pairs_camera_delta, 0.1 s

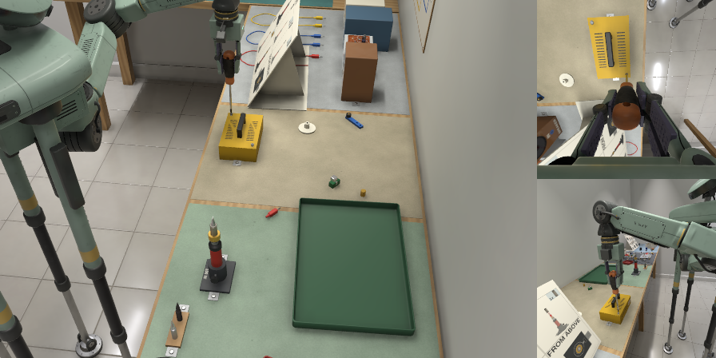R -112 -321 1563, 0 74 67, -99 -11 12, 30. Base. Camera 1038, 0 -74 -67

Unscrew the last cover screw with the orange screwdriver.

position x=+0 y=+0 z=+0 rotation rx=-0.1 ry=+22.1 rz=+20.2 grip=-30 | base forward=+0 left=+0 turn_left=+0.0
